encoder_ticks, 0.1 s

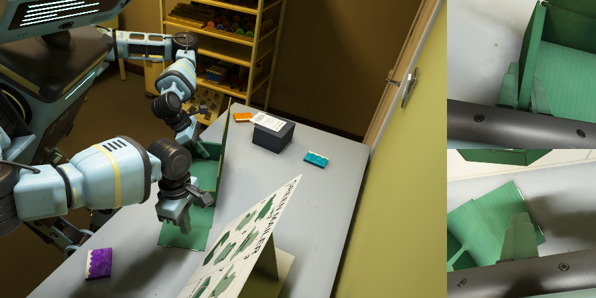R joints 141 52 -114 105 -90 74 -113, 546 -294 74, 17 -4 -98, -26 -97 -1, 0. L joints 120 23 -102 115 -135 84 -79, 533 56 28, 61 1 -79, 4 -100 1, 9. Torso joints 339. Base. Camera 659 -774 705, -6 79 -62, 99 14 7
3652,2640,750,3245,1021,2891,764,0,3413,2310,885,3359,513,3002,1151,9,339,0,0,2048

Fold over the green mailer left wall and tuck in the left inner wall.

3614,2691,746,3255,971,2821,565,0,3404,2308,874,3358,495,3001,1161,5,339,0,0,2048
